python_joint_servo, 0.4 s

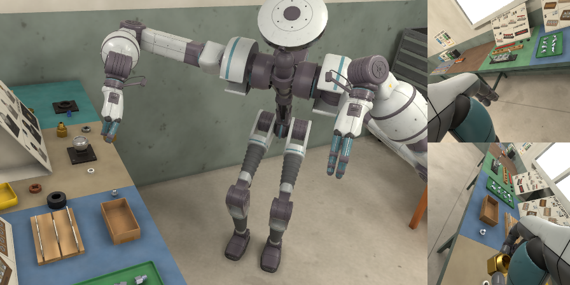R joints 82 96 -39 123 82 -56 1, 620 -489 937, 11 -22 -97, 89 45 0, 18, tips 25 31 133, 26 84 135, 9 56 79. L joints 104 52 -28 129 69 -115 53, 619 256 1080, 0 0 -100, -100 0 0, 119, tips 21 14 152, 30 -130 154, 6 -130 154. Torso joints 279. Base. Camera 1646 207 1675, -82 -25 -52, -34 94 8
right.servo_j([1.431, 1.682, -0.685, 2.139, 1.439, -0.984, 0.020])
right.gripper.move(0.018)
right.move_thumb(0.025, 0.031, 0.133)
right.move_index(0.026, 0.084, 0.135)
right.move_middle(0.009, 0.056, 0.079)
left.servo_j([1.809, 0.915, -0.494, 2.249, 1.197, -2.010, 0.926])
left.gripper.move(0.119)
left.move_thumb(0.021, 0.014, 0.152)
left.move_index(0.030, -0.130, 0.154)
left.move_middle(0.006, -0.130, 0.154)
torso.move(0.279)
base.move(0.000, 0.000, 0.000)

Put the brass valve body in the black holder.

right.servo_j([1.450, 1.938, -0.845, 2.108, 1.680, -0.779, -0.222])
right.gripper.move(0.003)
right.move_thumb(0.025, 0.043, 0.129)
right.move_index(0.028, 0.072, 0.130)
left.servo_j([1.809, 0.915, -0.495, 2.250, 1.195, -2.010, 0.926])
torso.move(0.280)
